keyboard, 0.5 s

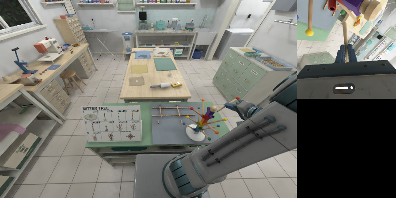R 485 463 389, -12 55 82, -65 -67 35, 9. Base. Camera 1605, 0 72 69, 100 0 0

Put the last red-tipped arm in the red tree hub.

> d1 f31 s27 i5 e2 j2 x9
